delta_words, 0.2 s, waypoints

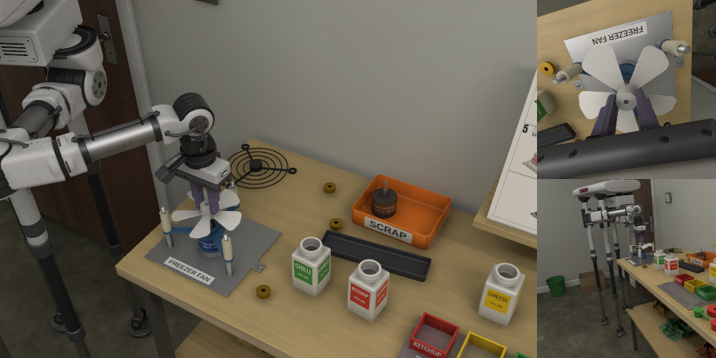R -167 875 965, 1 100 0, -84 0 54, 27. Base. Camera 998, -3 64 76, 100 5 0

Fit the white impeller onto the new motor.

R right 1 down 12 cw 1 close 26 B500500500
